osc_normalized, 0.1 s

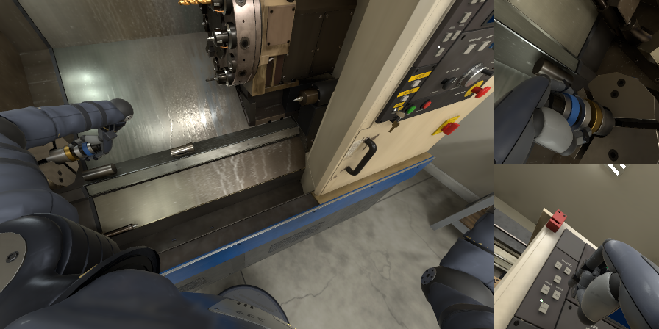R 647 -261 586, 71 71 0, 0 0 100, 0, tips 21 44 81, 17 48 125, 6 43 74, -10 40 67, -22 39 60. L 314 748 250, -63 78 -4, -2 3 100, 41, tips 18 -26 123, 22 -82 125, 4 -82 127, -13 -69 122, -28 -71 109. Base. Head 22 50. Camera 124 33 700, 60 24 -77, 37 -93 0

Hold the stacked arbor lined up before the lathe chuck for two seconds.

[0.000, 0.000, 0.000, 0.000, 0.000, 0.000, 1.00, 0.000, 0.000, 0.000, 0.000, 0.000, 0.000, 0.000, 0.000, 0.000, 0.000, 0.000, 0.000, 0.000, 0.000, 0.000, -0.016, 0.022, -0.001, 0.000, 0.000, 0.000, 0.46, 0.000, 0.000, 0.000, 0.000, 0.000, 0.000, 0.000, 0.000, 0.000, 0.000, 0.000, 0.000, 0.000, 0.000, 0.000, 0.000, 0.000, 0.000, 0.000, 0.000]
